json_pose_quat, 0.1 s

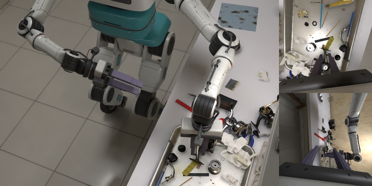R 411 236 913, -16 92 -34, 19 37 91, 65. L 526 513 821, 0 1 -100, 29 -96 0, 24. Camera 1175 630 1954, -56 -28 -78, -40 92 -5
{"right": {"position": [0.411, 0.236, 0.913], "rotation": [0.123, -0.035, -0.819, -0.560], "gripper": 0.065}, "left": {"position": [0.526, 0.513, 0.821], "rotation": [0.003, -0.989, -0.149, -0.001], "gripper": 0.024}}

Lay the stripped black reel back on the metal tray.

{"right": {"rotation": [0.124, -0.035, -0.818, -0.560]}, "left": {"position": [0.526, 0.513, 0.857], "gripper": 0.060}}
